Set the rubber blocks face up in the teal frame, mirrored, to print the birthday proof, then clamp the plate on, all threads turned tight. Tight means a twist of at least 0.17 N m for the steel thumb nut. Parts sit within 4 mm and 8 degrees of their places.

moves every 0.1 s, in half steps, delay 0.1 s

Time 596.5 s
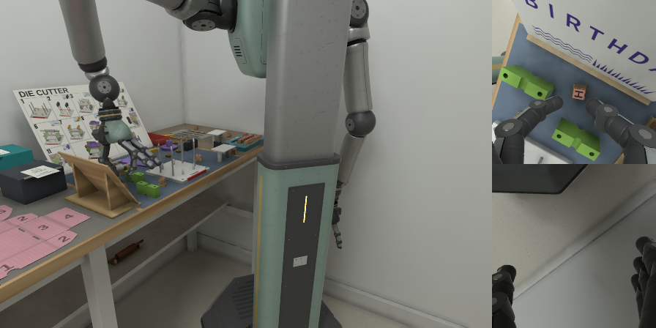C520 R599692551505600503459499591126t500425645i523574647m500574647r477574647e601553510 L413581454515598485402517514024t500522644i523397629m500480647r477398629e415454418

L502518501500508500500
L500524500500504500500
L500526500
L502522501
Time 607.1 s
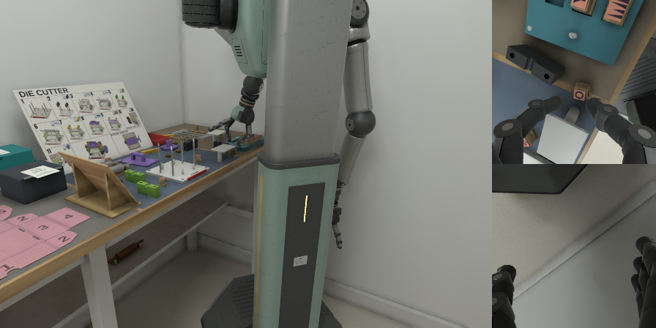C520 R599693551505600503459499591126t500425645i523574647m500574647r477574647e601553510 L491582548470595509591531472026t500523646i523398629m500479647r477397629e469465572

hold
hold
hold
L497506498500496500500
L494514498500494500500
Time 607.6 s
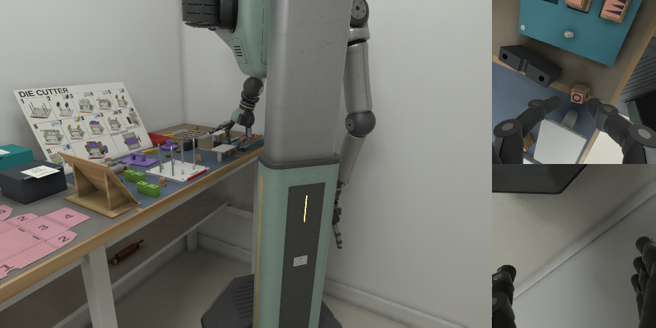C520 R599693551505600503459499591126t500425645i523574647m500574647r477574647e601553510 L491584547470595509591531472026t500523646i523398629m500479647r477397629e469467572

L494518498500494500500
L497518498500496500500e484526501
L500516497e480532500
L500512497t500497499m500503499e484530498
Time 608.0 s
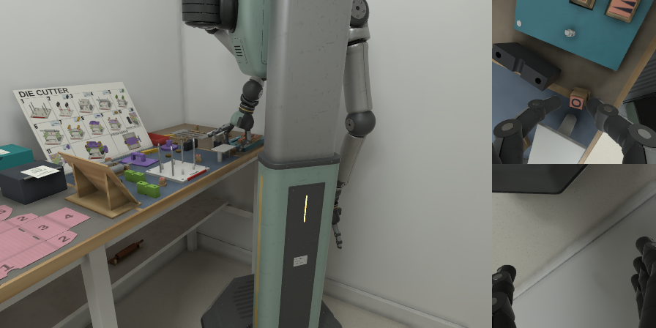C520 R599693551505600503459499591126t500425645i523574647m500574647r477574647e600553510 L490588547470595508592531475026t500523646i523398629m500479647r477397629e468471572

L500508497t500493499m500506499
Lm500506500
L498500499m500505500
Lt500495500m500505500
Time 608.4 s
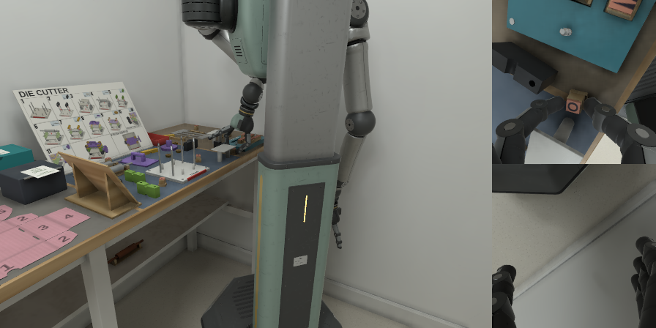C520 R599693551505600503459499591126t500425645i523574647m500574647r477574647e600553510 L490590547470595508592531475018t500519645i523398629m500483646r477397629e466475572

Lt500499500m500502499
L500498497t500497499i500503503m500507497r500502502
L500488497i500506505r500505504
L498476499t500495498m500507497r500506505
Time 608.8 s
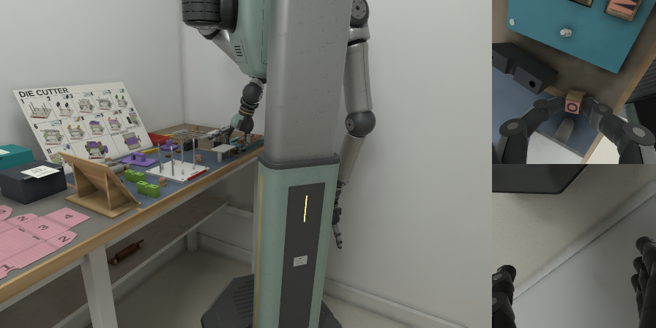C520 R599693551505600503459499591126t500425645i523574647m500574647r477574647e601553510 L490590547470595508592531475014t500517645i523398629m500485647r477398629e466475572

L497462498i500506505m500506498r500506505
L497452498i500506505m500506499r500506505
L498446499i500507505r500506505
L500448497i500504503r500503502
